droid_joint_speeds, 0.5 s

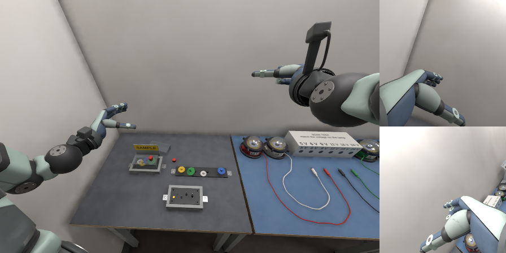R joints 149 33 76 113 65 21 67, 538 -66 494, 67 70 -25, 72 -70 -4, 60, tips 13 -11 103, 13 88 104, 5 37 64, -8 33 60. L joints 170 29 -55 143 -78 25 -12, 444 332 337, 75 -62 -22, -66 -70 -26, 81, tips 13 10 103, 18 -89 104, 3 -89 105, -11 -90 102. Torso joints 687. Base. Camera 133 25 628, 72 21 -66, 28 -96 0

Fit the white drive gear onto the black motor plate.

[-0.03, -0.07, -0.08, 0.13, 0.00, 0.08, -0.11, 0.44, 0.001, 0.020, -0.003, -0.001, -0.027, -0.011, 0.000, 0.000, 0.000, 0.000, 0.001, -0.008, 0.00, 0.00, 0.00, 0.00, 0.00, 0.00, 0.00, 0.00, 0.000, 0.000, 0.000, 0.000, 0.000, 0.000, 0.000, 0.000, 0.000, 0.000, 0.000, 0.000, 0.000, 0.000, 0.000, 0.000]
